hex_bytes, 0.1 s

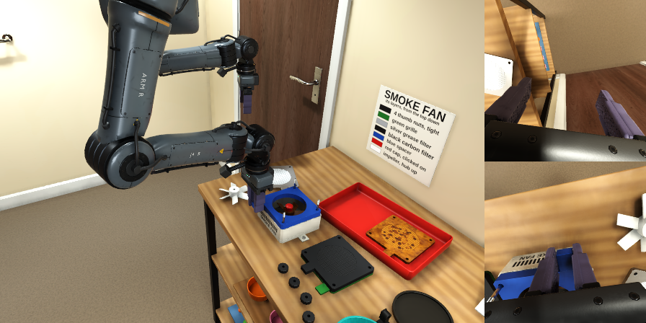R 38 619 738, 0 100 0, -45 0 89, 23. L 11 491 1161, 0 100 0, -12 0 99, 94. Base. Camera 1482, 0 54 84, 100 0 0

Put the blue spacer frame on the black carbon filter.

800800800800800800FFC800800800800800800000800800800
